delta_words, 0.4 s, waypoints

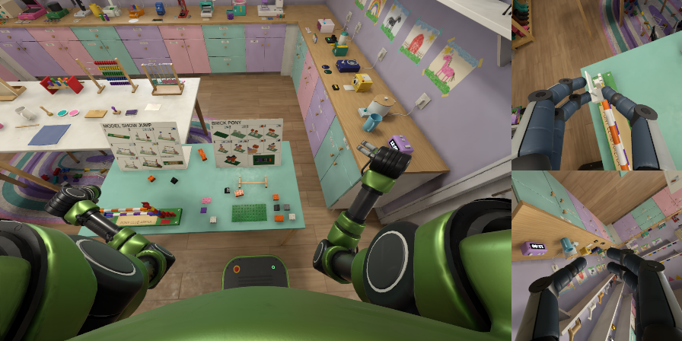R 451 538 433, 8 54 84, -86 -38 33, 29, tips 0 -24 146, 12 22 147, -12 22 146. L -741 705 267, -69 73 -1, 29 28 91, 16, tips 0 15 146, 12 -23 147, -12 -12 147. Base. Head -2 58. Camera 1694, 0 85 53, 100 0 0

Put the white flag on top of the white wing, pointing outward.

R right 0 tipaway 0 close 1t500499499i500500500m500500500 L left 25 down 6 near 1 close 15t500494498i500500500m500510496 B500500500 E499500
